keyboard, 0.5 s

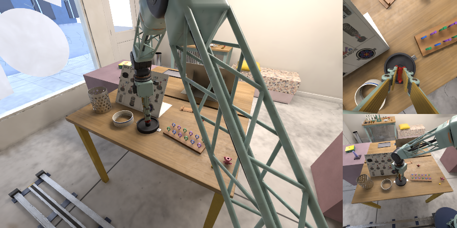R -150 562 747, 0 100 0, 34 0 -94, 20. Base. Camera 651, 0 59 80, 100 0 0

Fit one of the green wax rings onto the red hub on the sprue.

> d1 f2 w1 z11
